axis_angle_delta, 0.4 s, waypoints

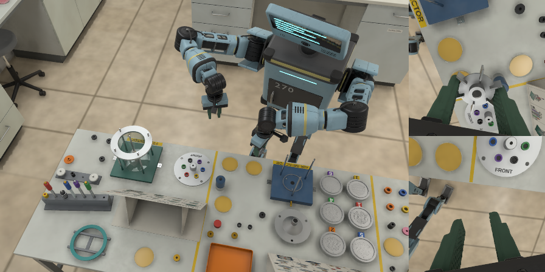R 386 -281 310, 0 1 -100, 61 -79 -1, 32. L 466 -21 314, 1 -1 -100, 98 -19 1, 41. Base. Camera 1301 155 1539, -52 -28 -81, -47 88 0

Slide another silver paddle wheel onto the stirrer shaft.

right position: 0.0 0.0 0.0
left position: 0.0 0.0 0.0; rotation: 0.84 0.55 -0.01 0.1; gripper: 3.1
base: 0.9 -6.5 6.3
